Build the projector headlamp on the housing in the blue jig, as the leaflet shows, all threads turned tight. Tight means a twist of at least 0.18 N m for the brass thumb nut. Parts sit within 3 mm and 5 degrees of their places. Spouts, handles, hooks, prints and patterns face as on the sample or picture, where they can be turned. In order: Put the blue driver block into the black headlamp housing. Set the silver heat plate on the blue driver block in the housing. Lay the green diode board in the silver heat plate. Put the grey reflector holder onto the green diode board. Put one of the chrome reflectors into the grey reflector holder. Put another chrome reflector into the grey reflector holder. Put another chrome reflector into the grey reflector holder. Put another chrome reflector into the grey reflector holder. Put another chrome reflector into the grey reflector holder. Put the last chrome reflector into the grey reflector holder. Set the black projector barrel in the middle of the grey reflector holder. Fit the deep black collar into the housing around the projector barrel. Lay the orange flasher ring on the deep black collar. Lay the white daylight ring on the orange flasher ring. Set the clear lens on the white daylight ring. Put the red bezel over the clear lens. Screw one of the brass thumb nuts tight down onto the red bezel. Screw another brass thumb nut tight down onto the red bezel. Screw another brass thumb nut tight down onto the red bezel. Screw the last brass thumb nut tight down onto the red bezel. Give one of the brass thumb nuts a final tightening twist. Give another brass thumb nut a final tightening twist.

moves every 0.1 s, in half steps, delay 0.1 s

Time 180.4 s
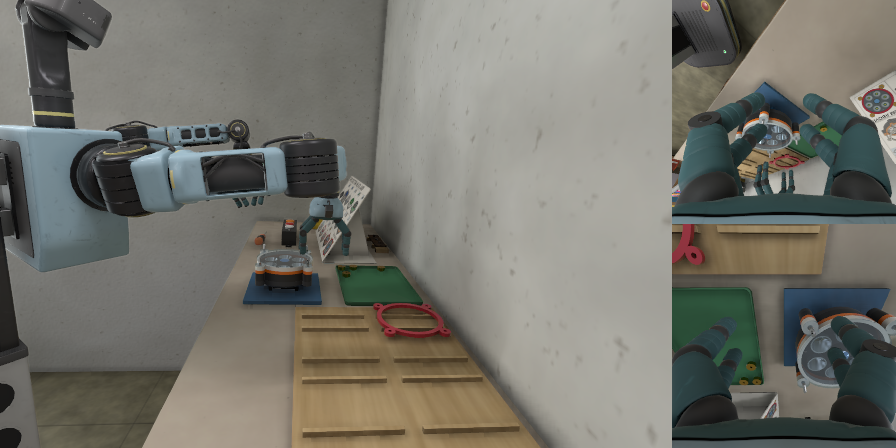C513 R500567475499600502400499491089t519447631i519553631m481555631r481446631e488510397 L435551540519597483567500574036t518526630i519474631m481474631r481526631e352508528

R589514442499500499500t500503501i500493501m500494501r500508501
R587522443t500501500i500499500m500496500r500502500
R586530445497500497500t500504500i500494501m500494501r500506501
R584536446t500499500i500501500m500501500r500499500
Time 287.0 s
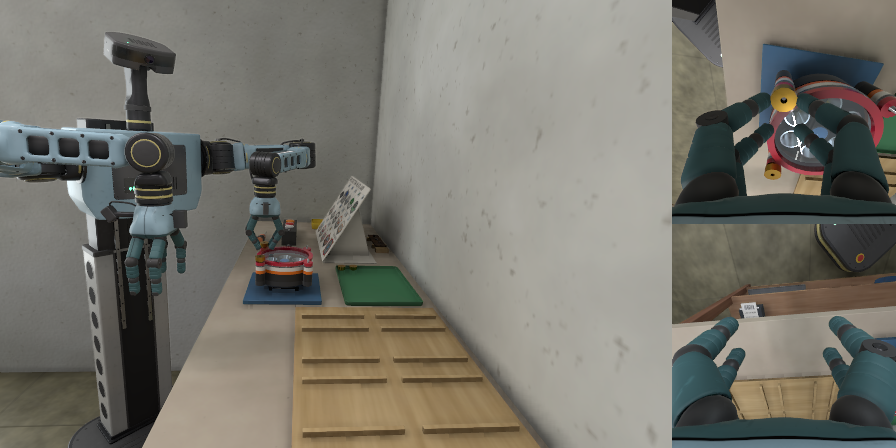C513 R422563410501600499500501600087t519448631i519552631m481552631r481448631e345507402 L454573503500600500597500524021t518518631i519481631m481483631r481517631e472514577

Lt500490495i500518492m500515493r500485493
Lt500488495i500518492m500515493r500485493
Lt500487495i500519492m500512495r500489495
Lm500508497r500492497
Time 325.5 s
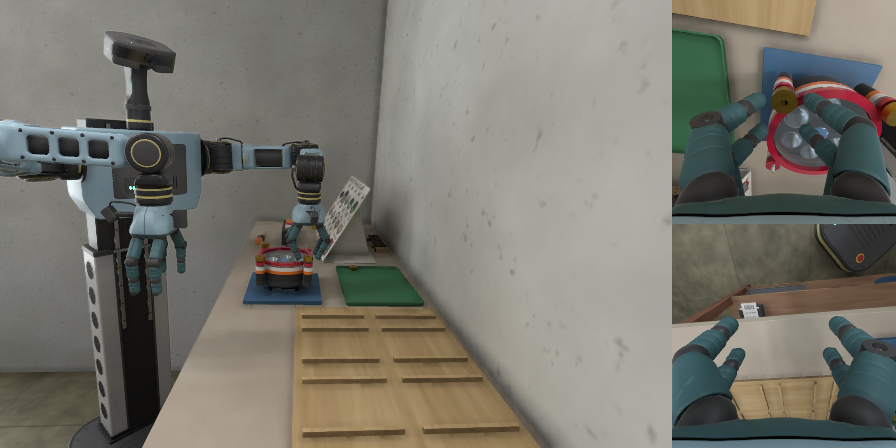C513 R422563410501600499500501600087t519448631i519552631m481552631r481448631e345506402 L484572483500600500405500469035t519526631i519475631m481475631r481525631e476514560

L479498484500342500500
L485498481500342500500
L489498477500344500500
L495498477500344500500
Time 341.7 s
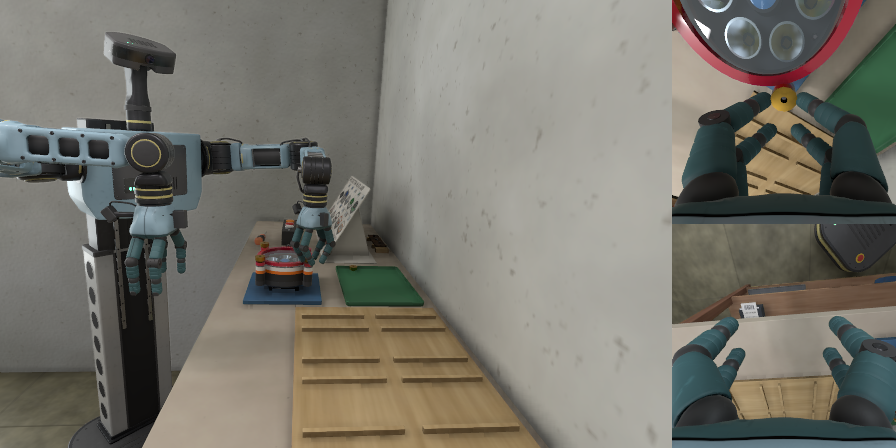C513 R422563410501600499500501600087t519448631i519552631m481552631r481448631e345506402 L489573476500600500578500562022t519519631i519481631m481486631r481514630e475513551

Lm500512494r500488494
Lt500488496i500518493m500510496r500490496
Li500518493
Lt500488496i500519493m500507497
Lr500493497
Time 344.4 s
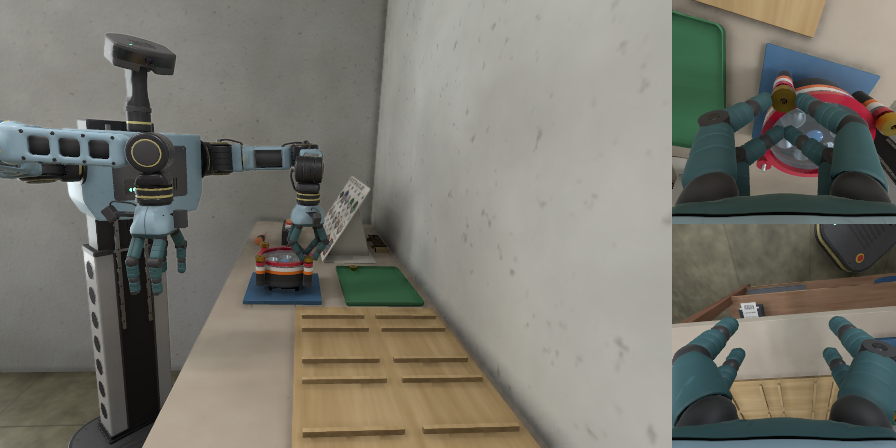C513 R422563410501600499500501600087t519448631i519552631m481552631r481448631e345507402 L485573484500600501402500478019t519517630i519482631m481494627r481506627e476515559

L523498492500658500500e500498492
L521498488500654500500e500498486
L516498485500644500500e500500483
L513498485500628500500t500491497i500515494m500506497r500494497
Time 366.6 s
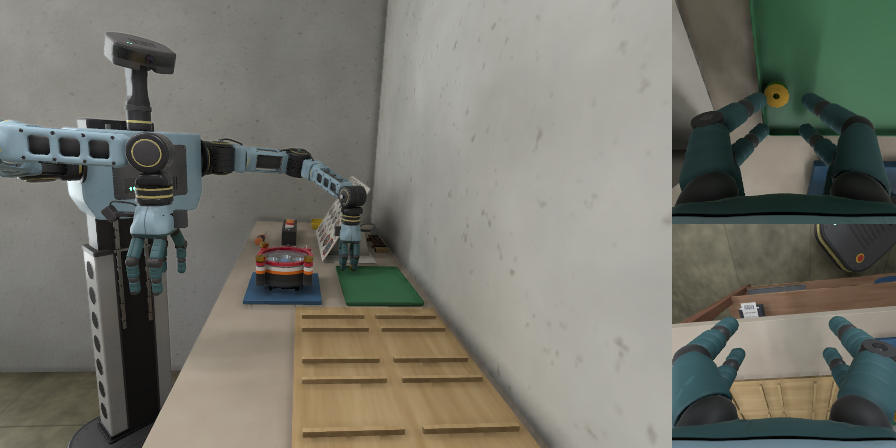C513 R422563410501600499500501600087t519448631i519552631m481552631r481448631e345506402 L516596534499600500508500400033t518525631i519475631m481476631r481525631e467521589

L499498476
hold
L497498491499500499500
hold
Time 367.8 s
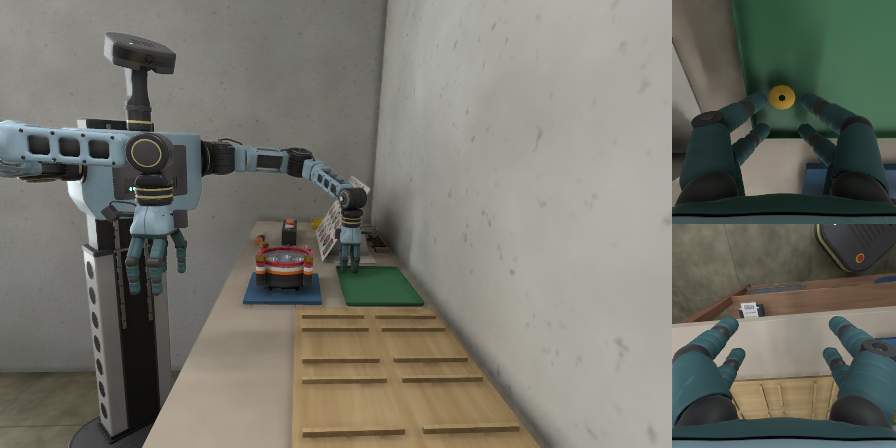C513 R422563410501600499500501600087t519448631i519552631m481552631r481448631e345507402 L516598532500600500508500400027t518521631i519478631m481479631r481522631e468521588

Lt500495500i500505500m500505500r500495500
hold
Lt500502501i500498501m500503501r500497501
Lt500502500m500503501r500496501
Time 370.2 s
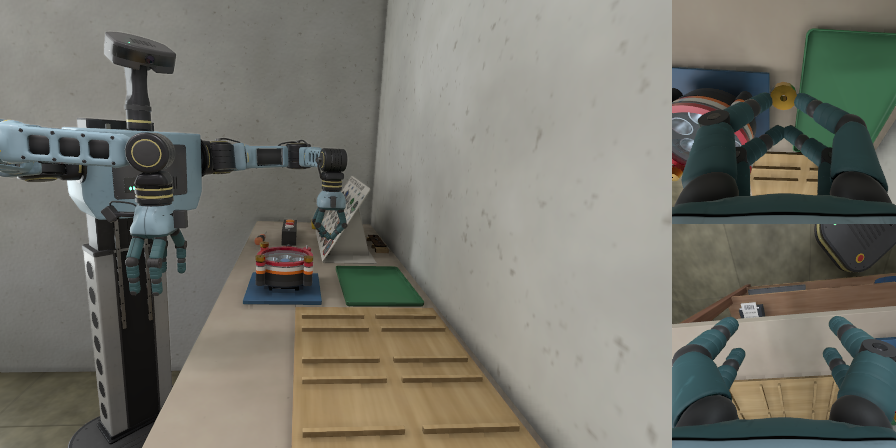C513 R422563410501600499500501600087t519448631i519552631m481552631r481448631e345506402 L498567516500600500596500529019t518517631i519482631m481494627r481506627e468515587

L455492465500378500500
L455500465499382501500
L458504468499390501500e509494478
L462508473499404501500e507494482
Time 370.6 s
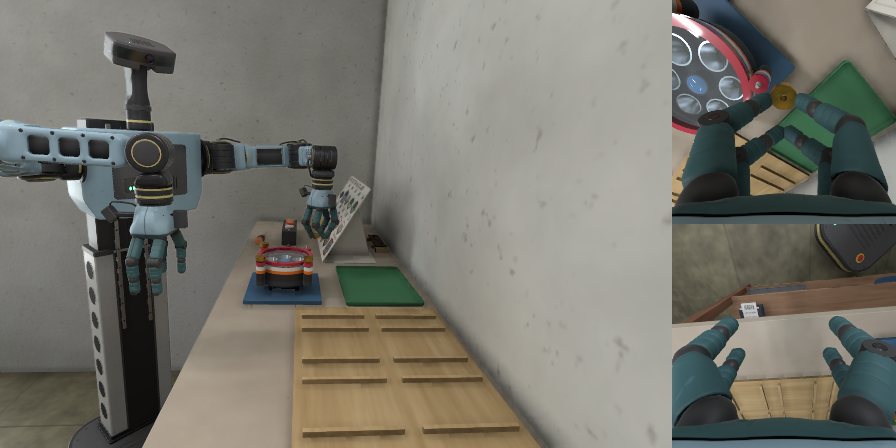C513 R422563410501600499500501600087t519448631i519552631m481552631r481448631e345506402 L492567511500600500564500577019t518517631i519482631m481494627r481506627e469515585

L473506481500432500500
hold
hold
Lt500489497i500518493m500505498r500495498
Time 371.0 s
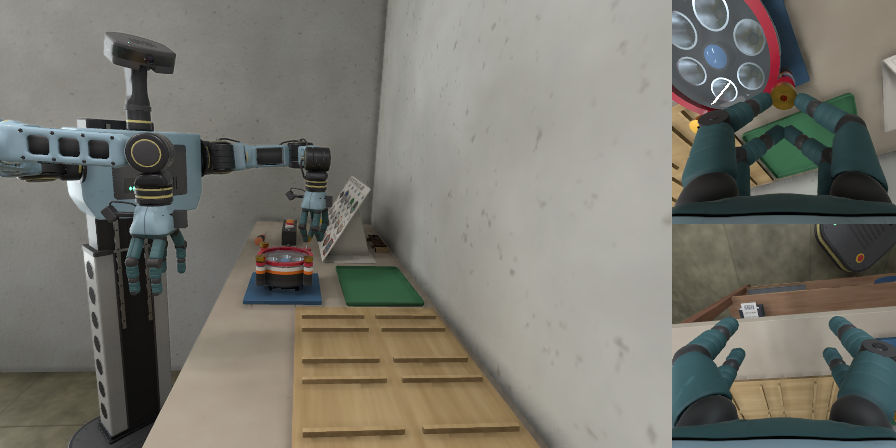C513 R422563410501600499500501600087t519448631i519552631m481552631r481448631e345506402 L488568508500600500533500595019t518517631i519482631m481494627r481506627e470514583

Lt500493498i500512496m500500501r500501500
Lt500494499i500510497m500498501r500502501
hold
hold
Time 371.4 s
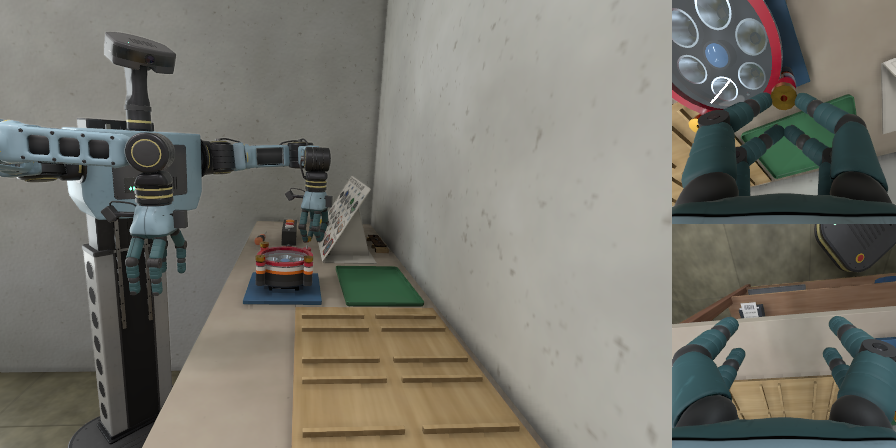C513 R422563410501600499500501600087t519448631i519552631m481552631r481448631e345506402 L488568508500600500532500595020t518518631i519481631m481493628r481508628e470514583

hold
L497498503
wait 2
L499500501
Lt500493497i500512496m500501499r500499499
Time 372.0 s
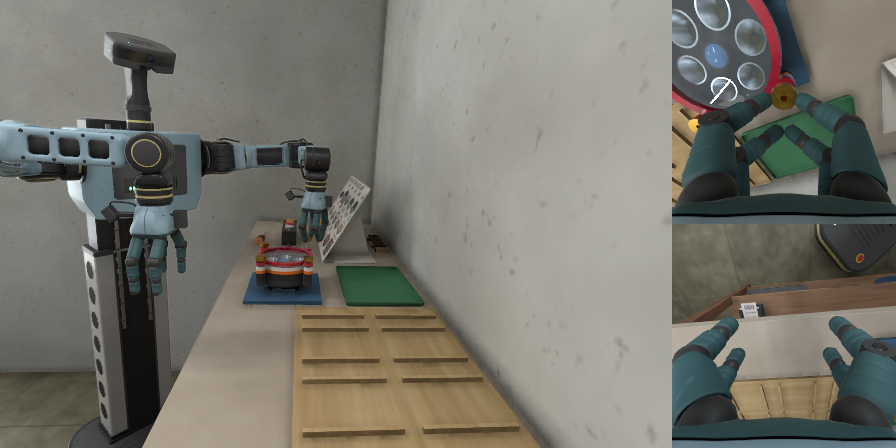C513 R422563410501600499500501600087t519448631i519552631m481552631r481448631e345506402 L488568508500600500532500595020t518518631i519481631m481492628r481508628e470514583

Lt500492497m500502499r500498499
hold
L499500501
L500504503
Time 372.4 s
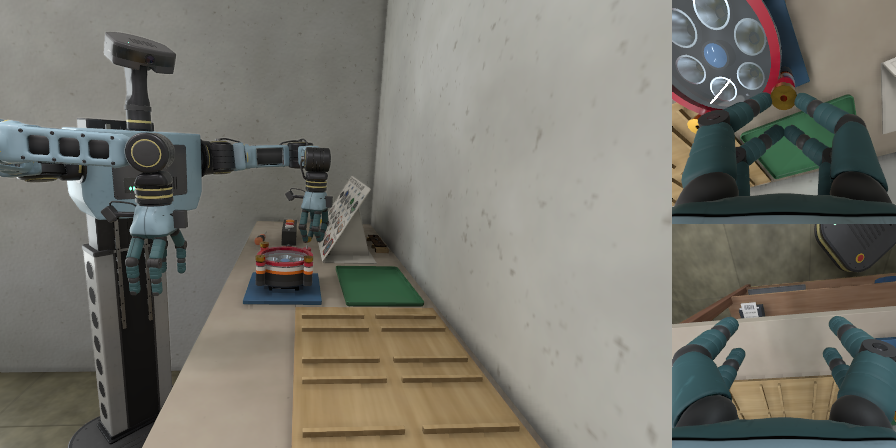C513 R422563410501600499500501600087t519448631i519552631m481552631r481448631e345506402 L488568508500600500532500595020t518517631i519481631m481493628r481508628e470514583

L500510503
L500514503
L499516501
L497516503499500499500
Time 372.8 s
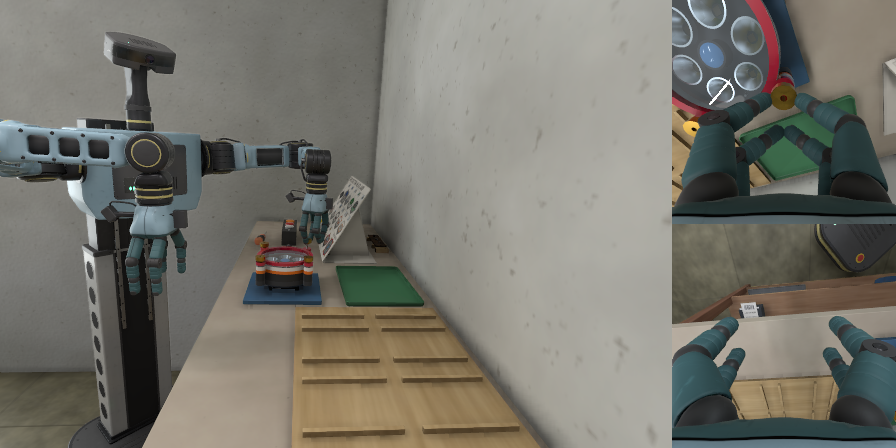C513 R422563410501600499500501600087t519448631i519552631m481552631r481448631e345506402 L488570509500600500532500595020t518517631i519481631m481493628r481508628e470514583

L496514499499518499500
L492508491499554499500
L489502486500594500500
L483500483500626500500
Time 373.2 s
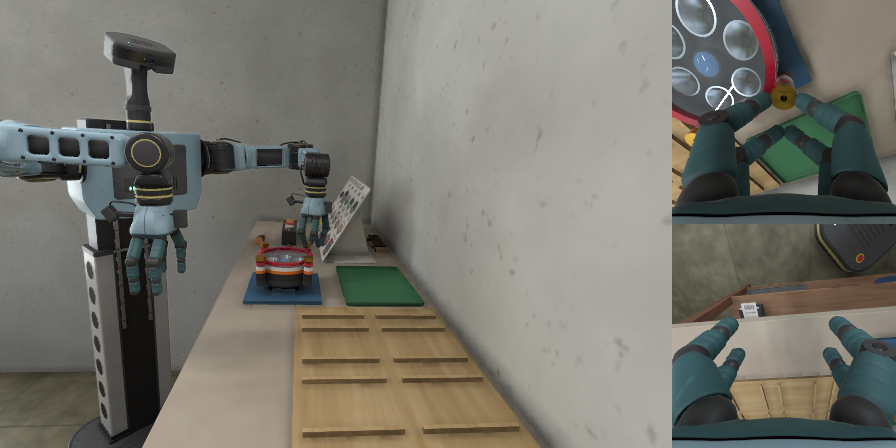C513 R422563410501600499500501600087t519448631i519552631m481552631r481448631e345506402 L488572508500600500553500585020t519517631i519481631m481493628r481508628e471515583

L479500484500644500500t500491497i500515495m500503499r500497499
L475500488500654500500t500490497i500517494m500505498r500495498e504496485
L473500493500658500500t500489496i500519493m500507497r500493497e503496492
L470500498500660500500t500488495i500520491m500508496r500492496e502496493
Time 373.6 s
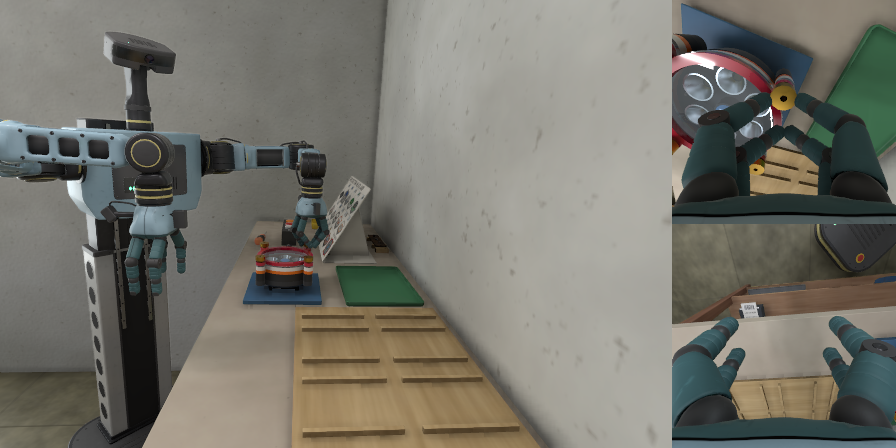C513 R422563410501600499500501600087t519448631i519552631m481552631r481448631e345506402 L485572505500600500595500531019t519517631i519481631m481494628r481507628e471515581

L472500505500660500500t500487495i500521491m500509496r500491496e499496501
L473500509500660500500
L477498517500660500500r500492496
L481498521500660500500
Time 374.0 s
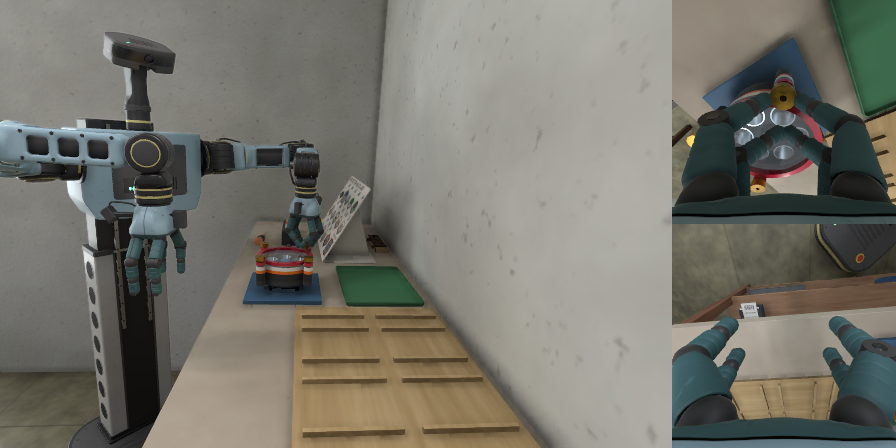C513 R422563410502600499500501600087t519448631i519552631m481552631r481448631e345506402 L480572506499600500579500438019t519516631i519481631m481495628r481506627e471515582

L485500525500660500500
L490500527500660500500
L497500528500660500500
L502498528500660500500
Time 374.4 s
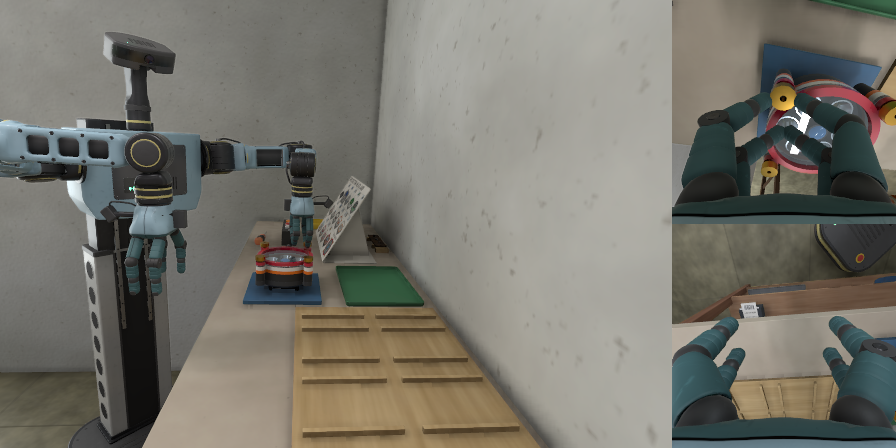C513 R422563410502600499500501600087t519448631i519552631m481552631r481448631e345506402 L478572510500600500514500401019t519516631i519481631m481495628r481506627e470516585

L509498527500660500500e488500522
L514500523500660500500e491498517
L518500519500660500500e493498515
L522498514500660500500e496502510
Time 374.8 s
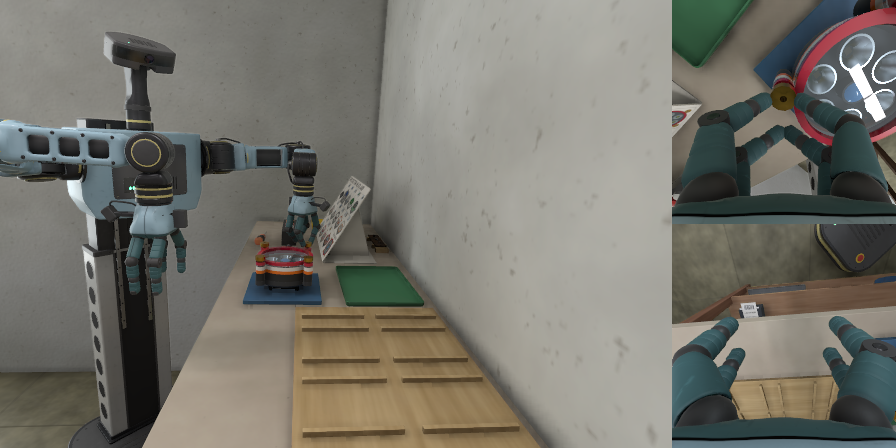C513 R422563410501600499500501600087t519448631i519552631m481552631r481448631e345506402 L479572514500600500433500426019t519516631i519481631m481495628r481506627e468516589

L525498509500662500500e497500506
L527498505499662499500
L525498498499660499500
L526498492500660500500
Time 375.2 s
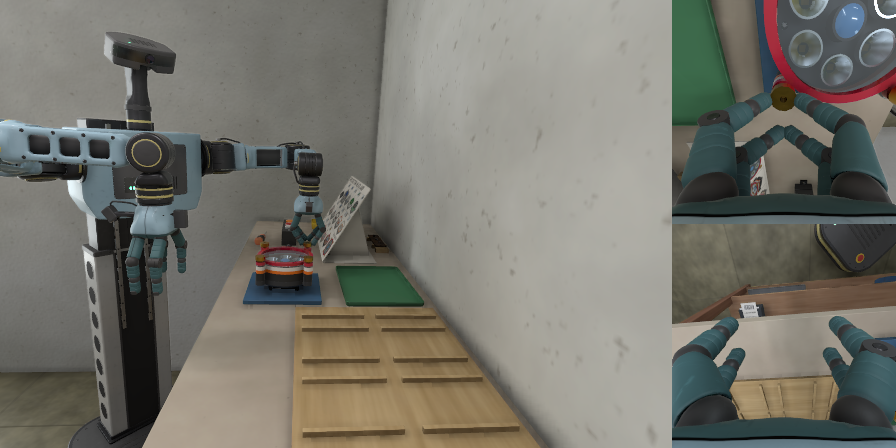C513 R422563410501600499500501600087t519448631i519552631m481552631r481448631e345506402 L484572516500600500401500516019t519516631i519481631m481495628r481506627e467516590

L523498486501654499500
L517498483501642499500
L510498485500612500500
L506498489500570500500
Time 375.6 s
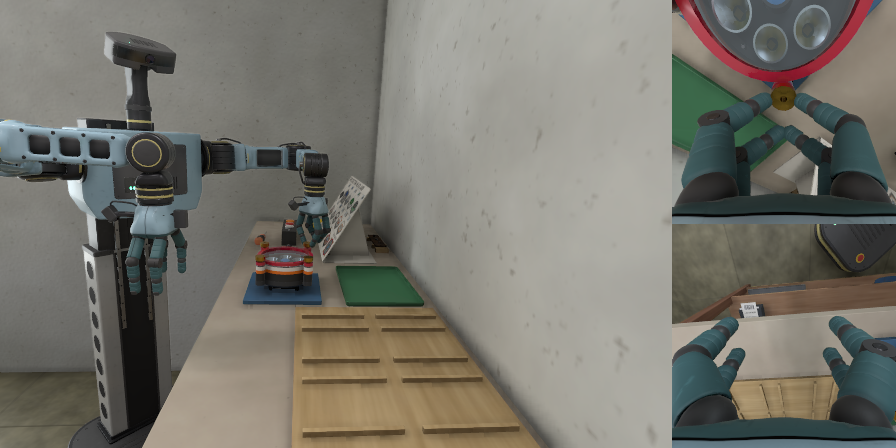C513 R422563410501600499500501600087t519448631i519552631m481552631r481448631e345506402 L488572514500600500441500581019t519517631i519481631m481495628r481506627e468517588

hold
hold
hold
hold
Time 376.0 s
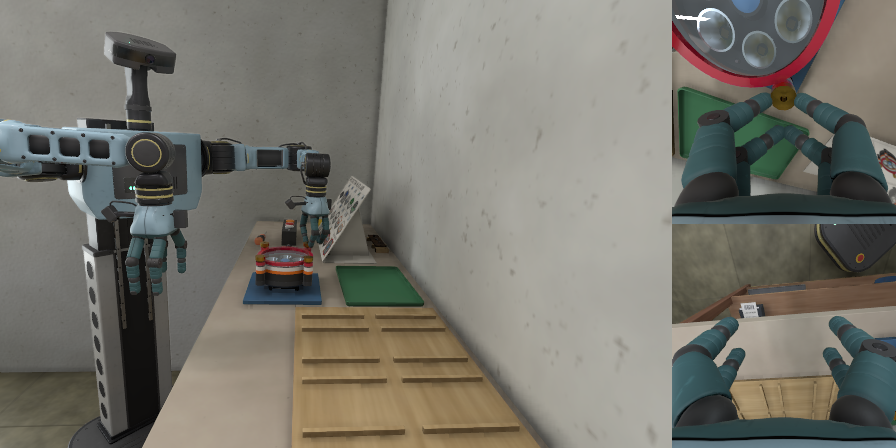C513 R422563410501600499500501600087t519448631i519552631m481552631r481448631e345506402 L488572513500600500454500589019t519517631i519481631m481495628r481506627e469517587

hold
Lt500494498i500511496m500504498r500496498
Lt500499500i500499500m500501500r500501500
Lt500502500i500498500m500498500r500502500
Lt500504500i500496500m500496500r500504500
Lt500508500i500492500m500486502r500511502
Lt500509500m500485503r500513503
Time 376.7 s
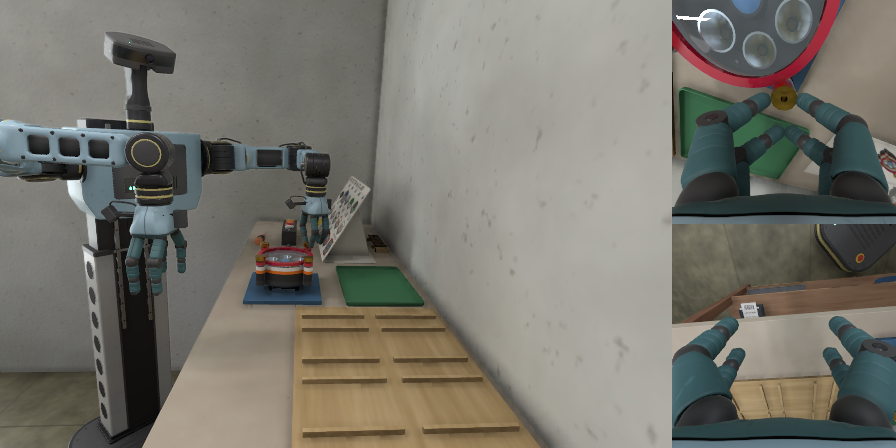C513 R422563410501600499500501600087t519448631i519552631m481552631r481448631e345506402 L488572513500600500454500589024t519520631i519479631m481493628r481509628e469517587

Lt500504500i500497500m500486503r500513503
hold
Lm500495501r500506501
Lm500497500
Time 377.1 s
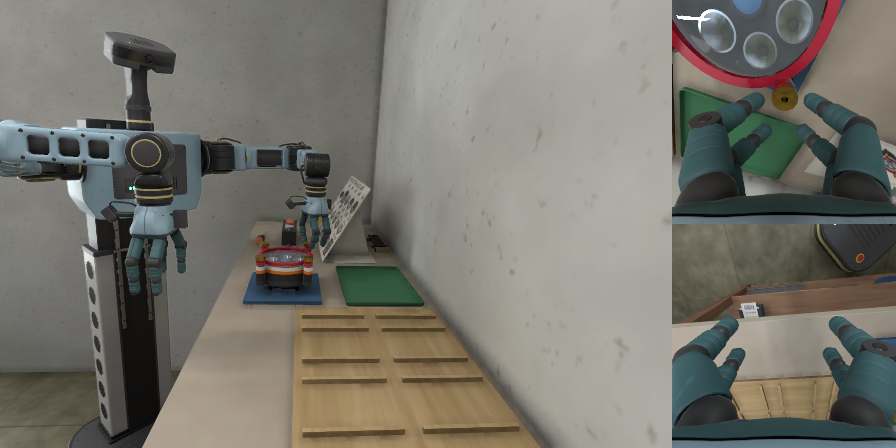C513 R422563410501600499500501600087t519448631i519552631m481552631r481448631e345506402 L488572513500600500454500589037t519526631i519474631m481478631r481522631e469517587

L494500503499480499500e499494501
L491498508499446499500
L487498513500408500500m500499500
L481498515500378500500
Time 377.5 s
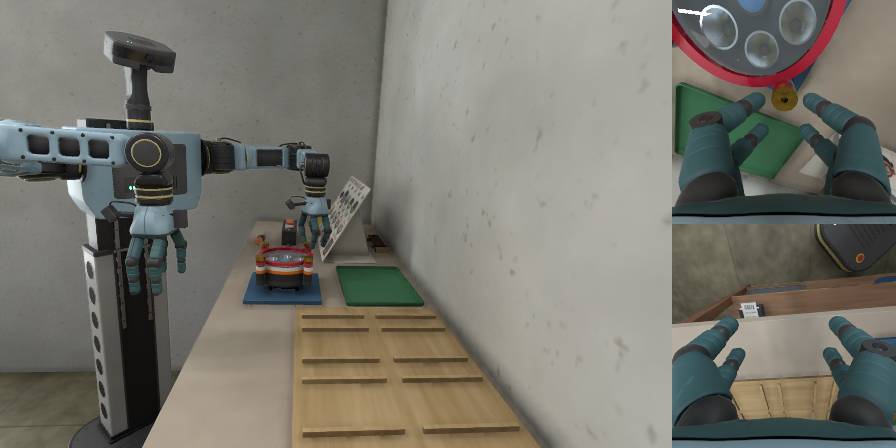C513 R422563410501600499500501600087t519448631i519552631m481552631r481448631e345506402 L487572513500600500441500580036t519526631i519474631m481475631r481525631e468516588

L477498514500358500500
L473500509500348500500
L470500504500344500500
L470500498500344500500e497498500
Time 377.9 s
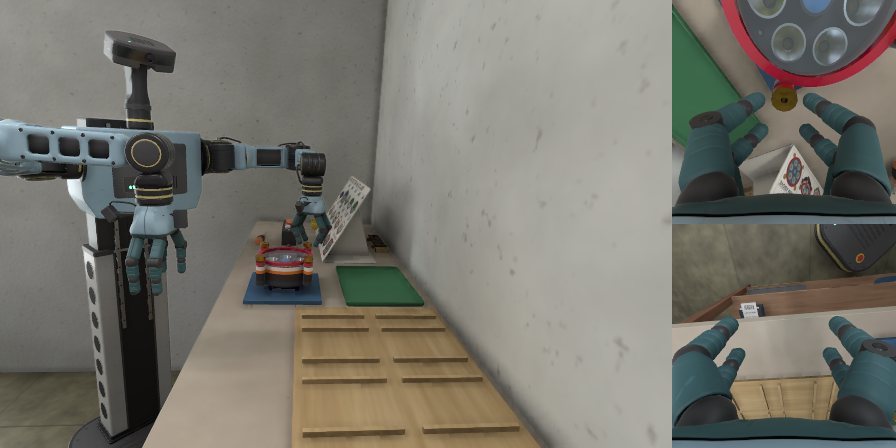C513 R422563410501600499500501600087t519448631i519552631m481552631r481448631e345506402 L484572515500600500402500517036t519526631i519474631m481475631r481525631e467517590

L473498493499344499500e501496496
L475498488499344499500e504494490
L479498484500342500500e509496483
L482498481500342500500e510494479
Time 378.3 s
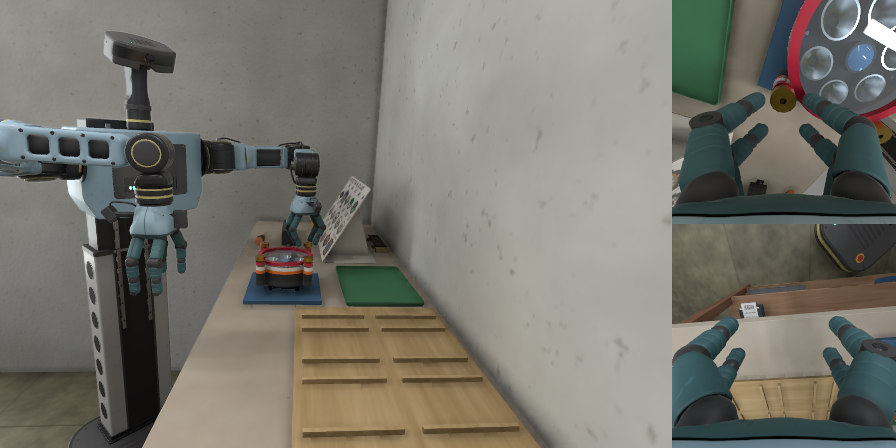C513 R422563410501600499500501600087t519448631i519552631m481552631r481448631e345506402 L481572514500600500416500446036t519526631i519474631m481475631r481525631e467516590

L486500477500342500500
L492500474499342499500
L498500475499344499500
L502498476499344499500
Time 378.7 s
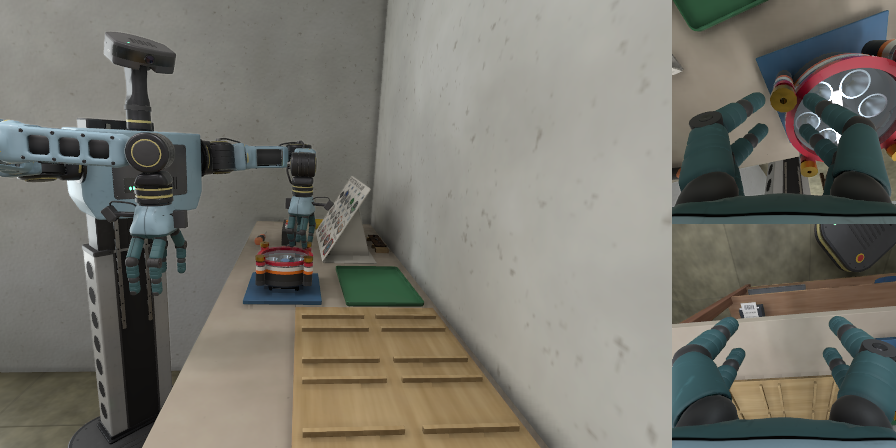C513 R422563410501600499500501600087t519448631i519552631m481552631r481448631e345506402 L479572510500600501497501400036t519526631i519474631m481475631r481525631e469516586

L507500479499344501500
L512498480499342501500e509496478
L517498483500342500500e507490482
L520498489500342500500
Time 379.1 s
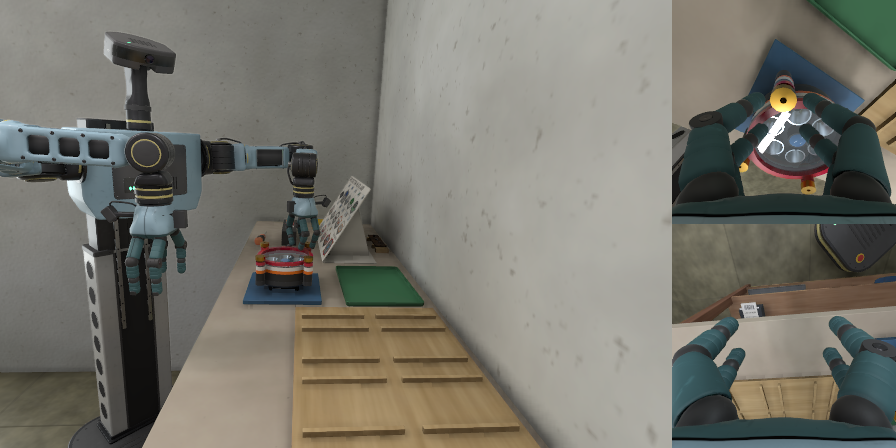C513 R422563410501600499500501600087t519448631i519552631m481552631r481448631e345506402 L480572507499600500566501425036t519526631i519474631m481475631r481525631e470516583

L523498495499342499500
L524498499499344499500
L523500503500350500500
L518500507500362500500
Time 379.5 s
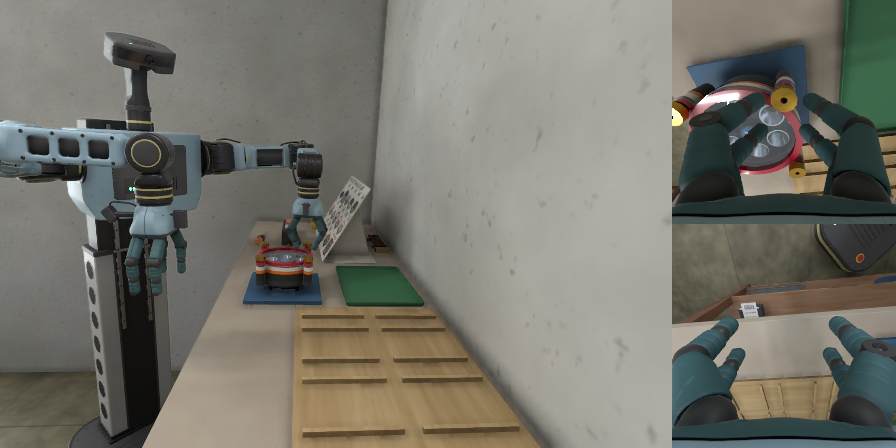C513 R422563410501600499500501600087t519448631i519552631m481552631r481448631e345507402 L484572506500600500600500501036t519526631i519474631m481475631r481525631e471515581

L513500507500390500500t500488500i500512500m500512500r500489500
L506500506500432500500t500497499i500505499m500504499r500496499
L501498504t500493498i500511497m500511497r500489497
L499498501500488500500t500499500i500503500m500505500r500495500
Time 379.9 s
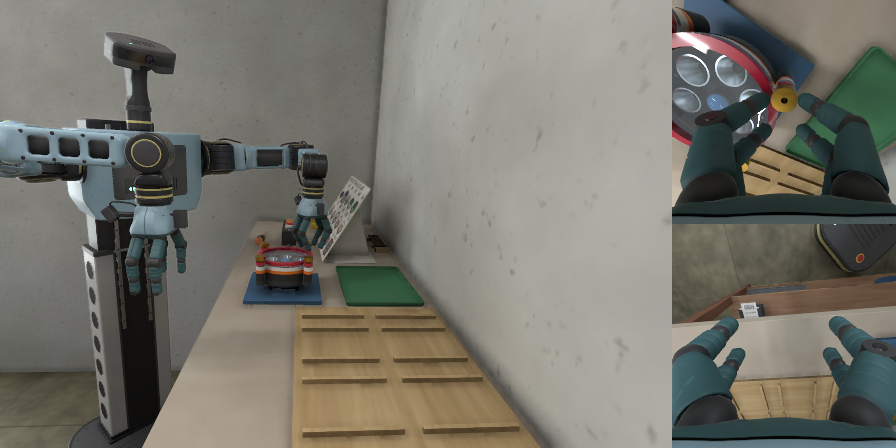C513 R422563410501600499500501600087t519448631i519552631m481552631r481448631e345507402 L486572507500600500579501561024t519520631i519480631m481481631r481520631e471515582

Lt500501501i500499501m500503501r500497501
Lm500502502r500498502
Lt500497499i500505498m500502499r500498499
Lt500490497i500514496m500511496r500489496
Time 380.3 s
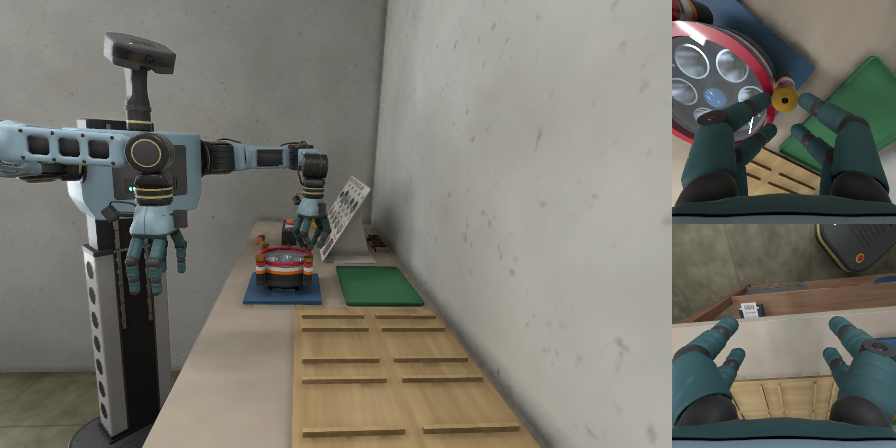C513 R422563410501600499500501600087t519448631i519552631m481552631r481448631e345507402 L487572507500600500576501565024t519521631i519481631m481485631r481515631e471515582

Lt500485495i500521492m500517492r500482492
Li500520492m500516493
Lt500486495i500520492
hold
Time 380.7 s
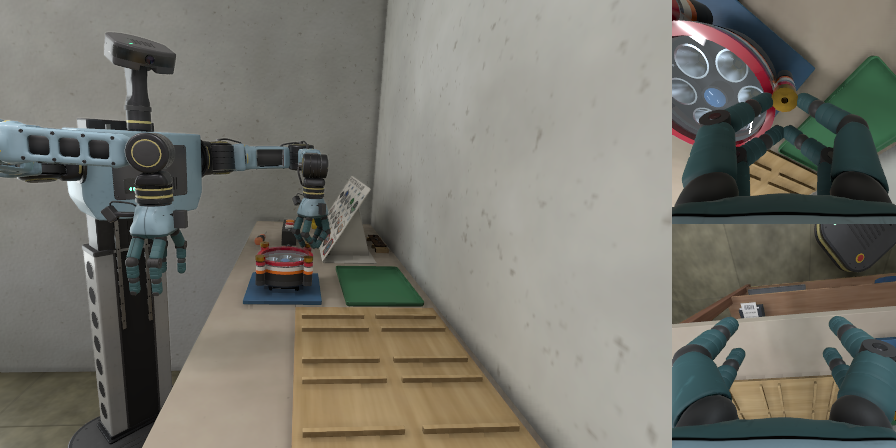C513 R422563410501600499500501600087t519448631i519552631m481552631r481448631e345507402 L487572507499600500576501565020t519519631i519483631m481494627r481506628e471516582

hold
L493498498500536500500
L487500496501574499500e503496492
L480500494501612499500e503494492
